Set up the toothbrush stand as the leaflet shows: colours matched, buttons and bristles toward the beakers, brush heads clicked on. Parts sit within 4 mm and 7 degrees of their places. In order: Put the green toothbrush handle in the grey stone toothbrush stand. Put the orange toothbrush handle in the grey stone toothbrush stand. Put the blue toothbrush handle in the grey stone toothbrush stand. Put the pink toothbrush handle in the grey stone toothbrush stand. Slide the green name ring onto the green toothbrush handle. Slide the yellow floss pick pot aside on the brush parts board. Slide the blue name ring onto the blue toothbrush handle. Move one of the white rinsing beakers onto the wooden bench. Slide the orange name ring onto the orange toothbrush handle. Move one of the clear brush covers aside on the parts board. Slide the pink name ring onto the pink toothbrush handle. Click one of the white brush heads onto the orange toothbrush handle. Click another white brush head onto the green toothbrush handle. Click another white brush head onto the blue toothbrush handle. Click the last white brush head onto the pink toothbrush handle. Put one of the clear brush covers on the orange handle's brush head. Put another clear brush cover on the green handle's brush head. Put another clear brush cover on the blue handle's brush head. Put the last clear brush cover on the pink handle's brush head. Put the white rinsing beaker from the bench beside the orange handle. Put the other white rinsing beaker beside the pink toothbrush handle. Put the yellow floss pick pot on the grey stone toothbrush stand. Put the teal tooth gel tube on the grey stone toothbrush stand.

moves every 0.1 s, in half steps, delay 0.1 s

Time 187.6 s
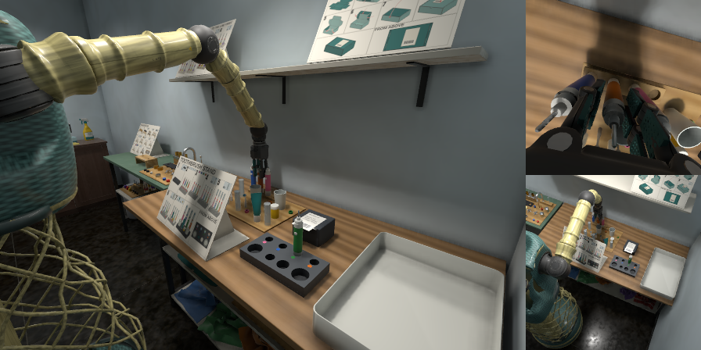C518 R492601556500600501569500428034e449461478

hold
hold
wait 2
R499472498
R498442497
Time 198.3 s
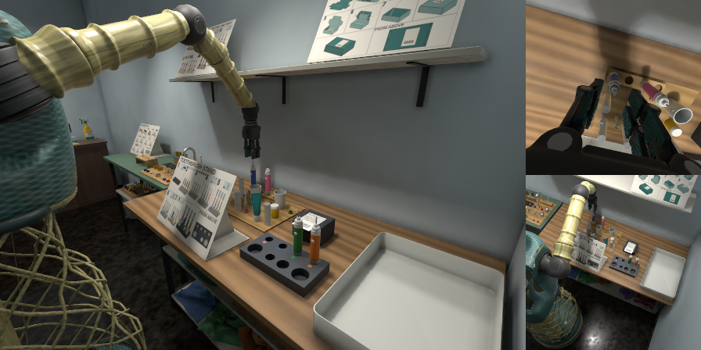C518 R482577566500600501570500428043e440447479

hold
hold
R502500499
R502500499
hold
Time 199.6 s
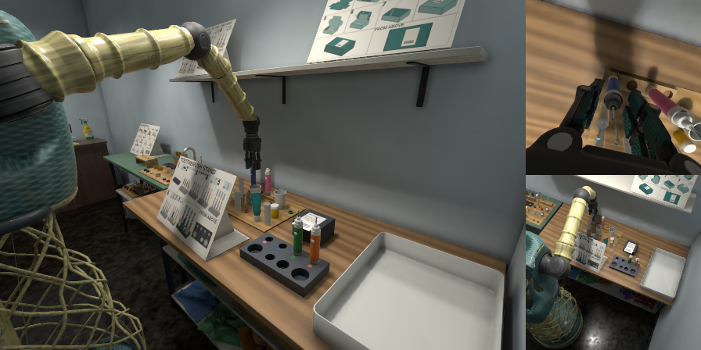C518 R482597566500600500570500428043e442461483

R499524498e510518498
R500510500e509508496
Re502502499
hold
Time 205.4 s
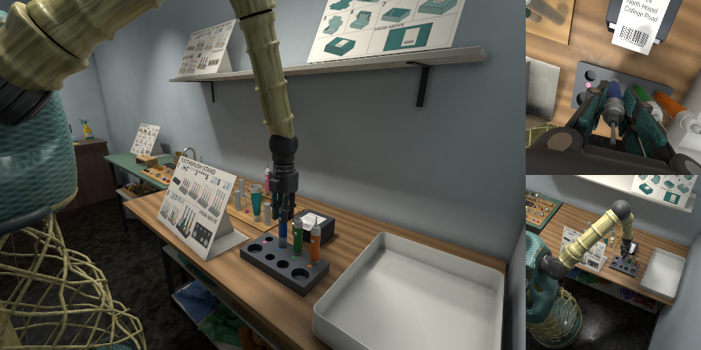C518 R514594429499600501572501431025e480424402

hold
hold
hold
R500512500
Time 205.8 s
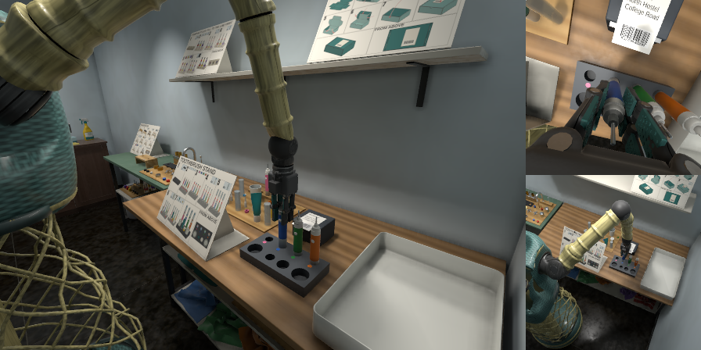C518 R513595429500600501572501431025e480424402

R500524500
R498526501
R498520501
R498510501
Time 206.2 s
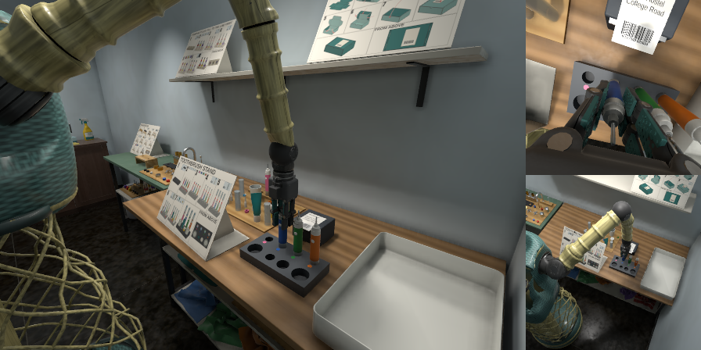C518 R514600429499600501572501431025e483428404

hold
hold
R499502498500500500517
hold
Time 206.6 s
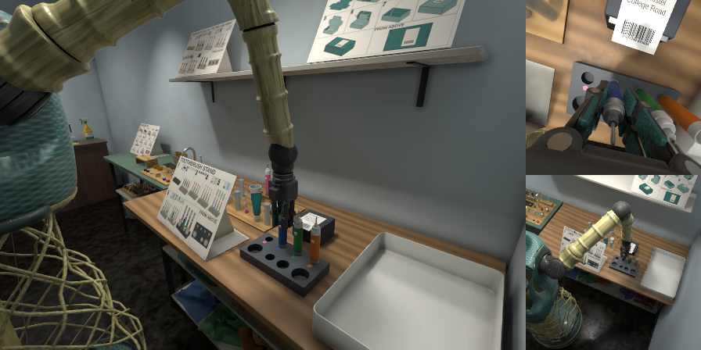C518 R513600429500600501572501431028e483428404

hold
hold
R499484503
R501460504
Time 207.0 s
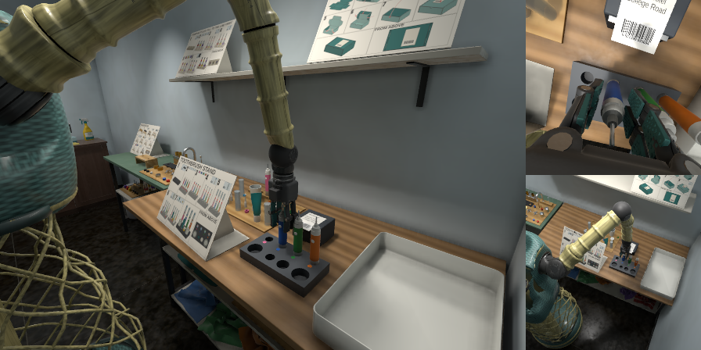C518 R514599429500600501572501431043e482428404

R509438513
R523428530
R528436554e480470499
R521456576e484486523
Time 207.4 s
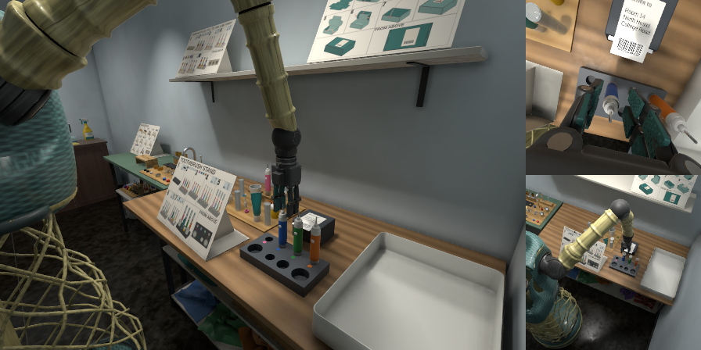C518 R518585436500600501572501431043e478419401

R507476590498502501500e487498548
R488490598e484504565
R478492602e482504569
R477492604e481506567
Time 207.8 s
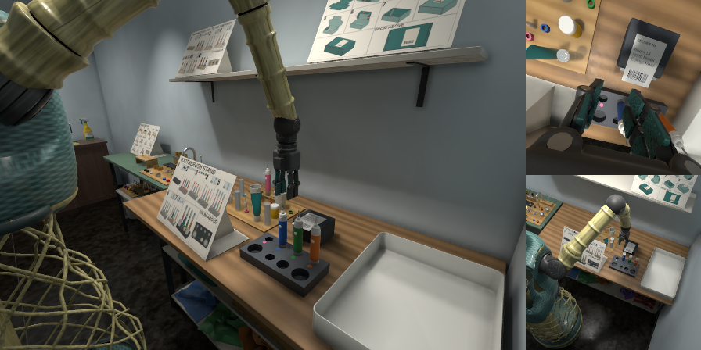C518 R516582456499600500572501430043e474420414

R481490603502500499500e480506562
R483490602e479508561
R483488602e478510559
R480490601500502500500e478512559
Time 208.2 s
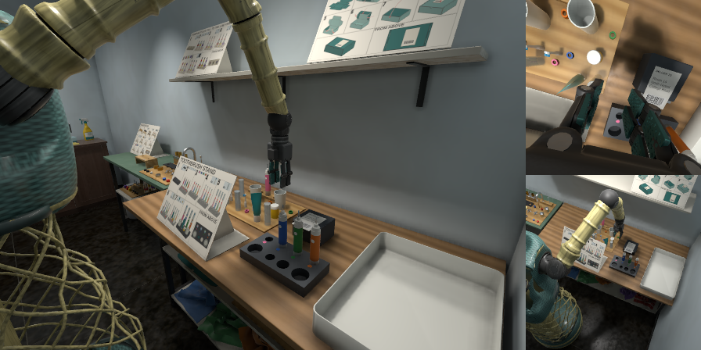C518 R512580479500600500572500430043e469421429

R478490602
R478490602
R479490600
R480488601
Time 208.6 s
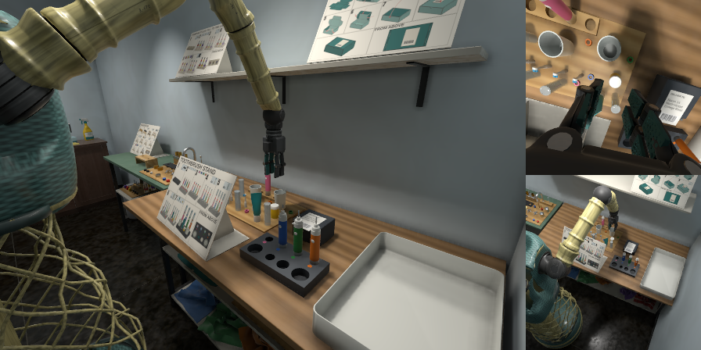C518 R507578504500600500571500430043e463425442

R482486600
R483484602502502499500
R483488602
R480496601
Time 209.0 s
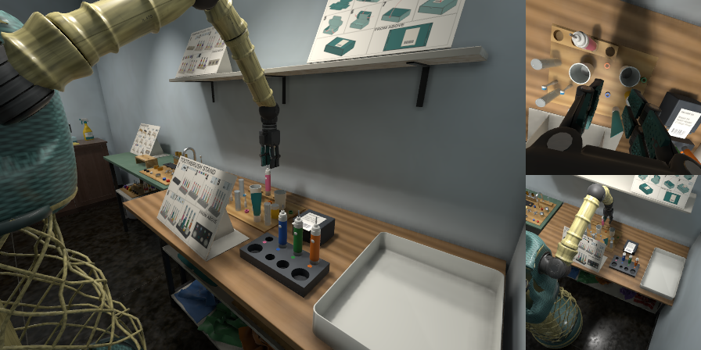C518 R503575527500600500570500429043e457430455

R484504596
R491510589
R497510570
R505508545
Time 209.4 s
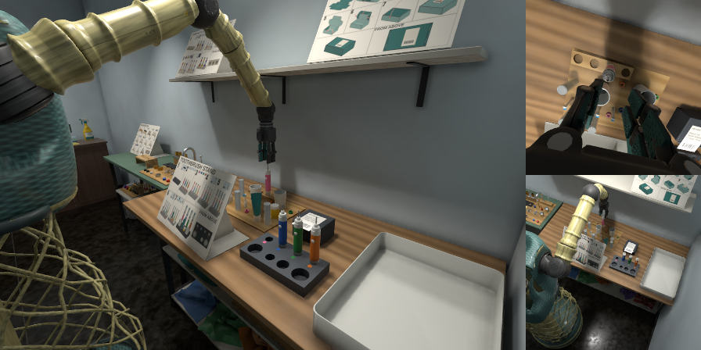C518 R501577544500600500570500429043e453440465

R504504524
R503502508
R501498502
hold
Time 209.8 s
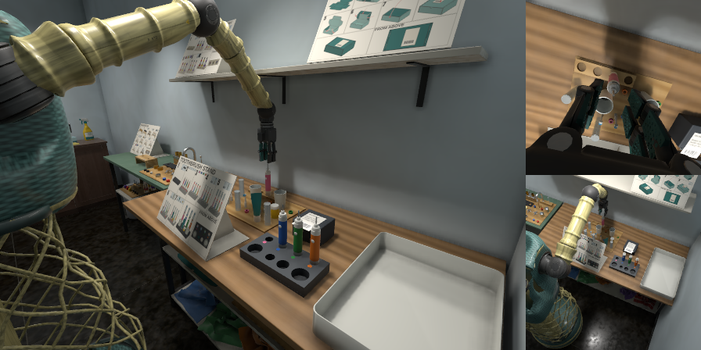C518 R502577546500600500570500429043e453443467

hold
R500522500
R500546500
R500570500
R501580502
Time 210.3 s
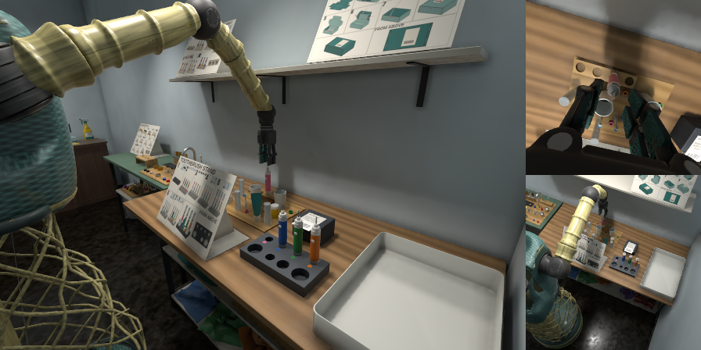C518 R502584546500600500570500429043e454449469

R500572500
R498554501
R497536499
R499522498
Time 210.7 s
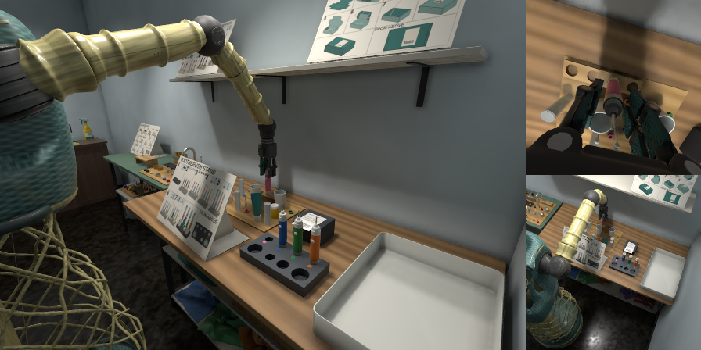C518 R502599546500600500570500429043e456459472

R500508500
hold
R499500498500500500460
R499500498500500500460
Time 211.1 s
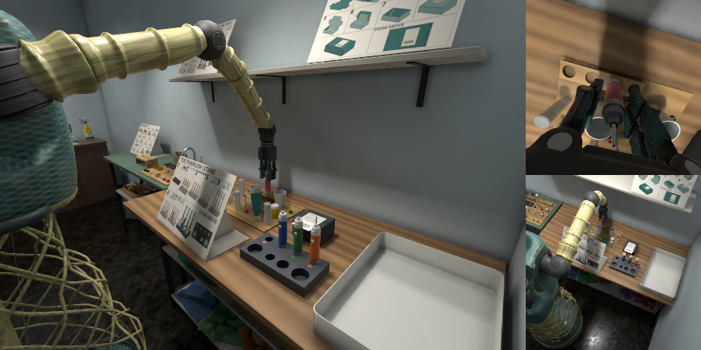C518 R502601546500600500570500429043e456459472

R500500500500500500460
R498500501500500500472
hold
hold
R500500500
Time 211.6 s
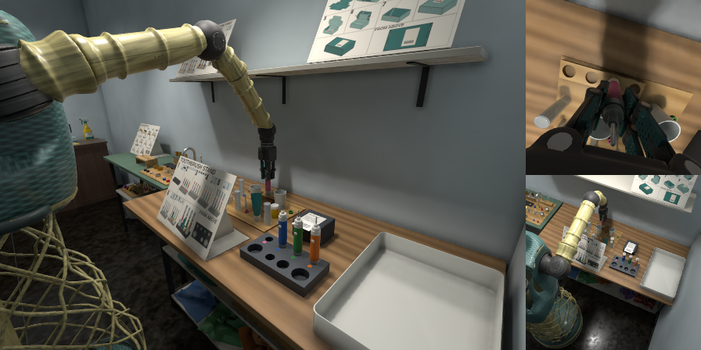C518 R502601546500600500570500429025e456459472

hold
hold
hold
R500476500
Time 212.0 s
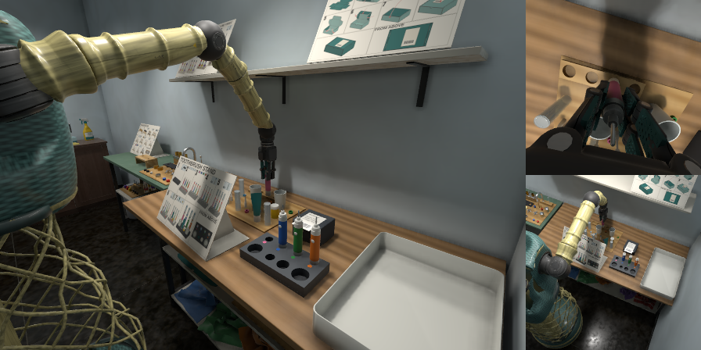C518 R502601546500600500570501429025e456460472

R499454496
R500452478
R499466452e513452466
R499472425e517440454
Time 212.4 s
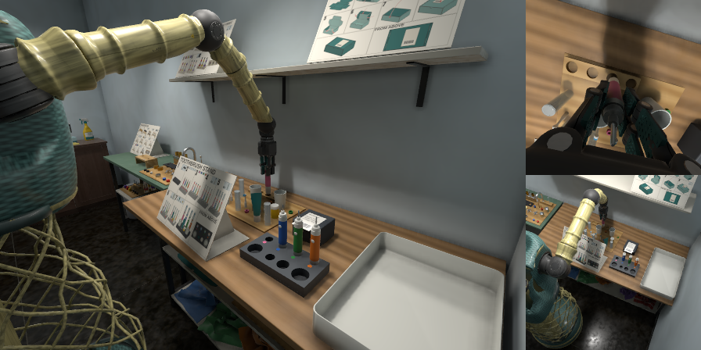C518 R502592539500600501570500429025e456450468

R498474406
R495472399
R493470398
R501472400498498501500
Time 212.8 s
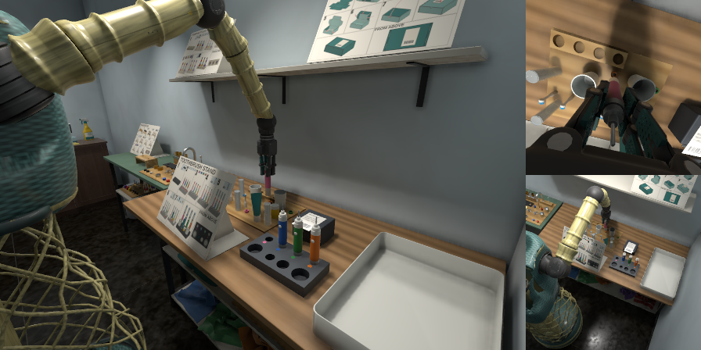C518 R501587520500600501570501429025e459435456

R512474402498496501500
R525482402
R535488400
R534496401
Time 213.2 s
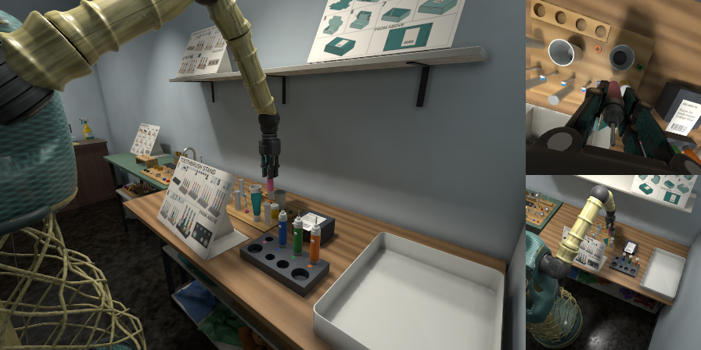C518 R508582495500600501572501430025e464426442

R531500401500498500500
R520504399
R509506397
R494510397
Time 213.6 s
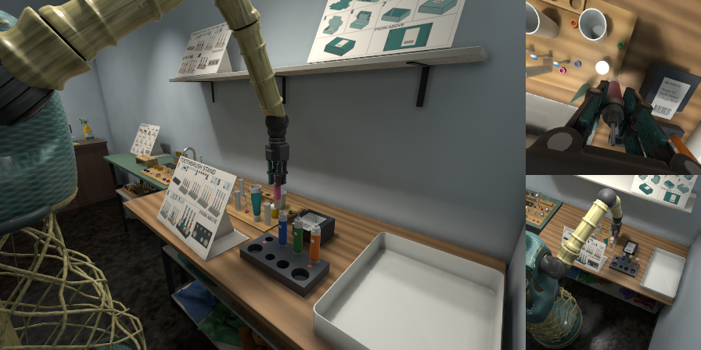C518 R512584475500600501572501431025e470423428

R481512399
R472512400497498499500
R469512402
R470510411
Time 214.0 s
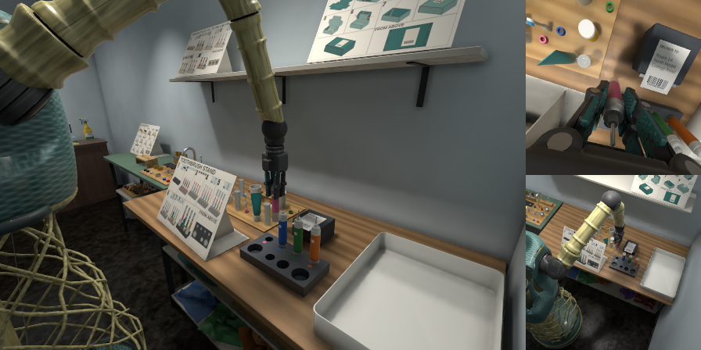C518 R506587451500600501573500432025e472419418

R471508423
R479504444
R485502464
R493500483
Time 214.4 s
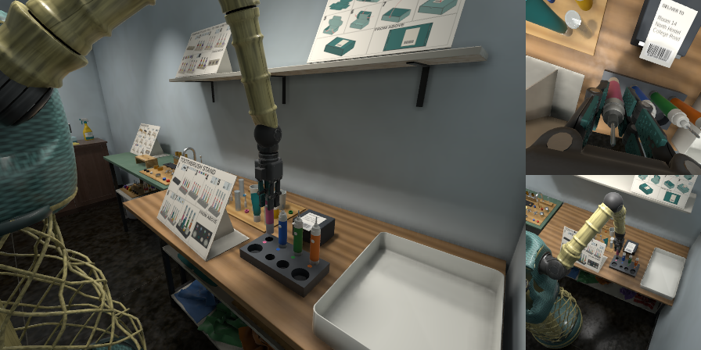C518 R502588440500600501573500431025e472417413

hold
hold
R499516503
R499532503
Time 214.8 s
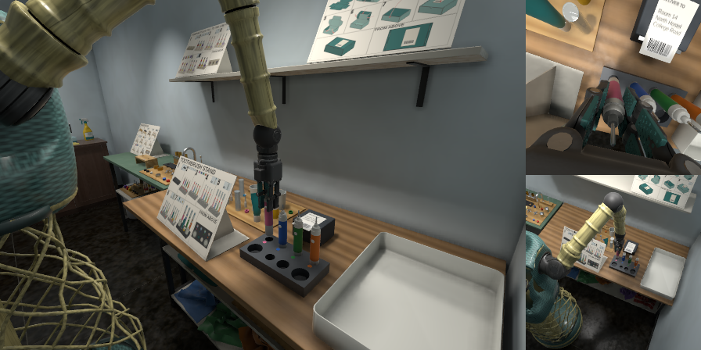C518 R502591440500600500573500431025e473418413

R498532501
R498520501
R497508499
hold
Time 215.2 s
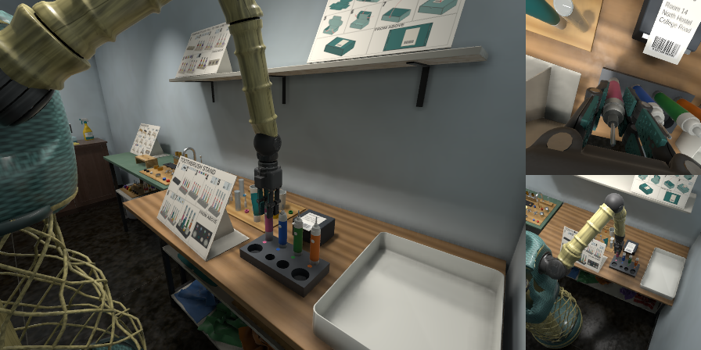C518 R502595440500600500573500431025e475422416

hold
hold
R500512500
R500524500
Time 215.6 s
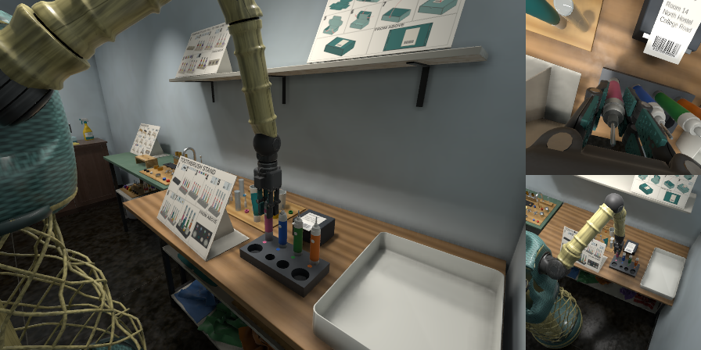C518 R502596440500600500573500431025e475423416

R500526500
R500522500
R498510501
hold
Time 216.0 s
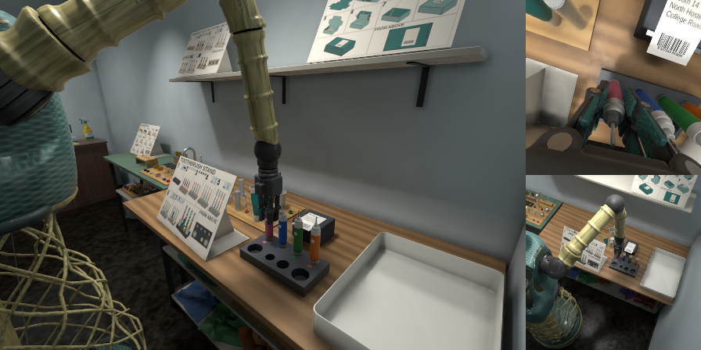C518 R502600440500600500573500431025e477426418

R497502499
hold
R498502501501500502517
hold
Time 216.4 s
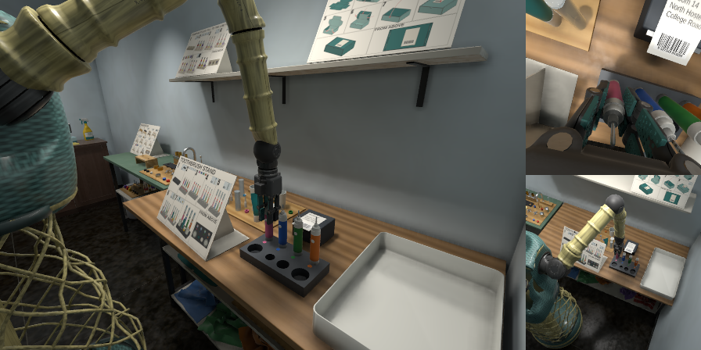C518 R502600440500600501573501431035e477426418

hold
hold
R498494501
R501472502
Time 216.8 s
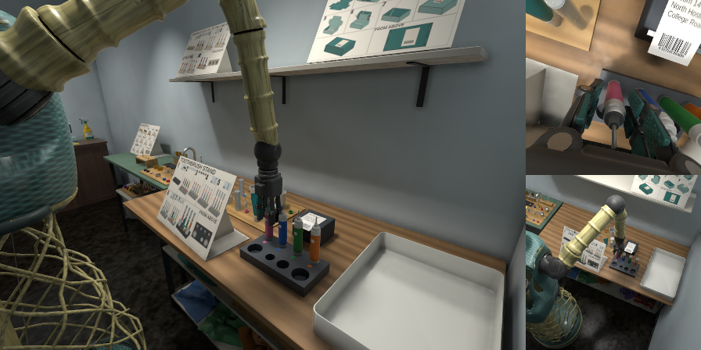C518 R502600440500600501573501431043e478426417

R505448504500502500500
R521434520500510500500e480456478
R536438534500520500500e483466485
R537464543500528500500e487488506
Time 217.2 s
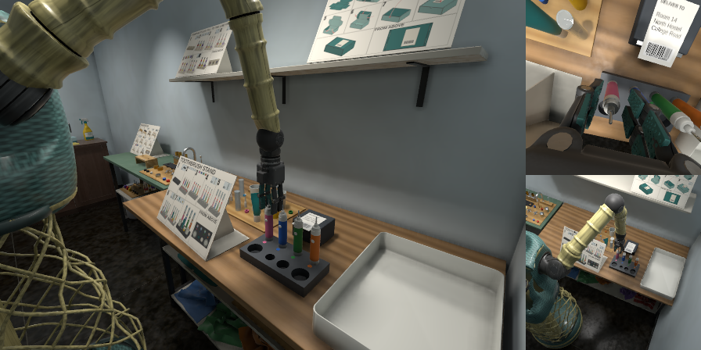C518 R506588444500600501567501426043e474418413

R533492548500532500500e495510528
R532520563498532501500e504532551
R536534580500530500489
R537542589500530500500
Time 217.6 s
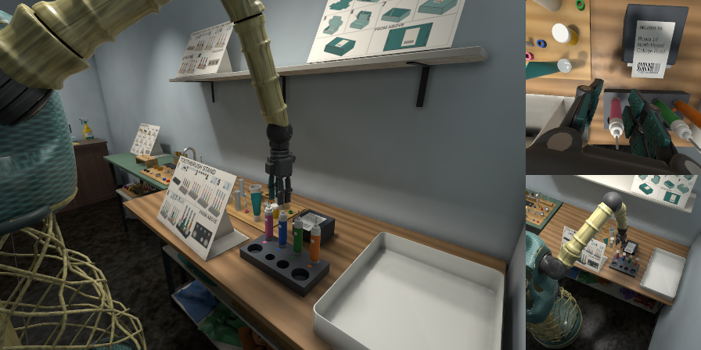C518 R514590457499600501548501412040e474424423

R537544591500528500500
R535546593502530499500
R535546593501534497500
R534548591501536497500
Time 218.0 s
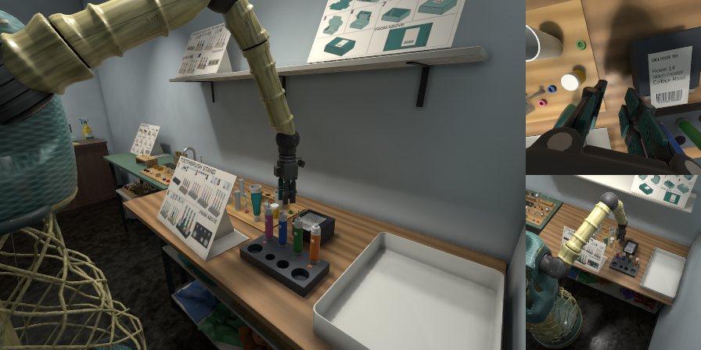C518 R523602480499600500522500402032e474439440

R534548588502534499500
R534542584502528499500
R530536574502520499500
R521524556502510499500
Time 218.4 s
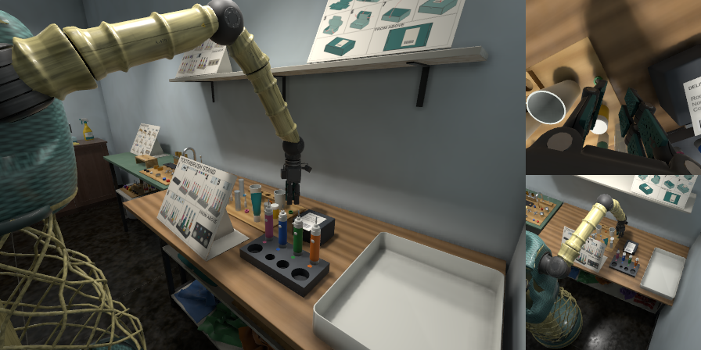C518 R529610496499600500504500400032e472455453

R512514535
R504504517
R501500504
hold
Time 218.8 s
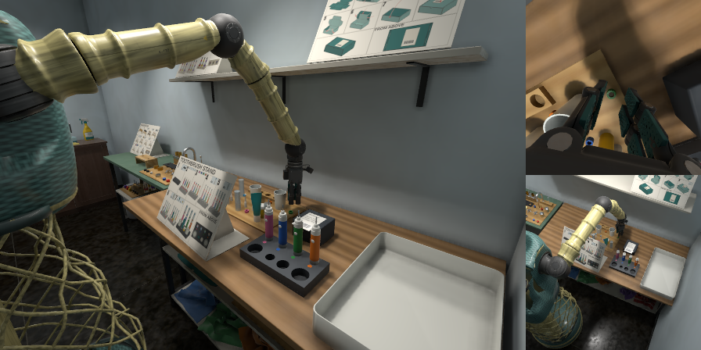C518 R530612501499600501503501400032e472460455

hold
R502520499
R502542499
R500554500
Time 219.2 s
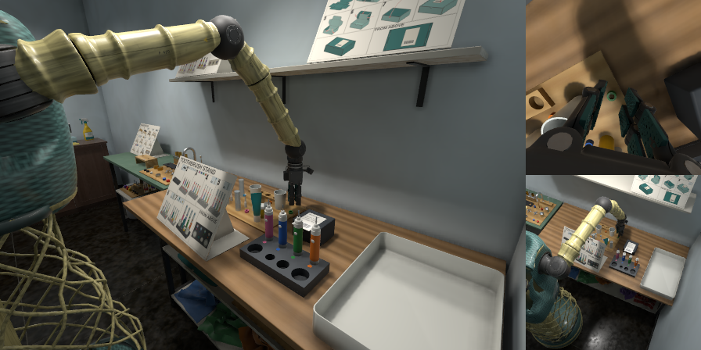C518 R531618501499600501503501400032e473464456

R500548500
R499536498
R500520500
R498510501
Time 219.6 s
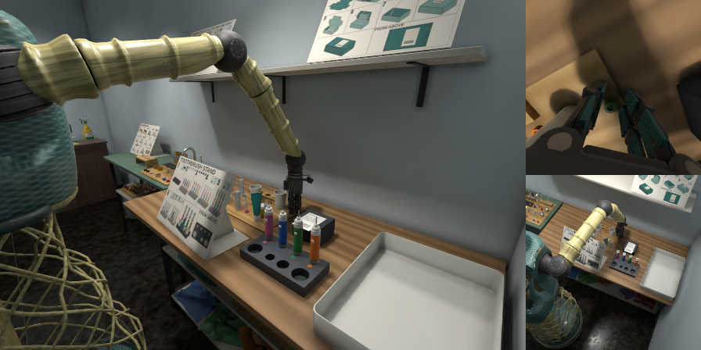C518 R531625501499600501503501400032e474471457

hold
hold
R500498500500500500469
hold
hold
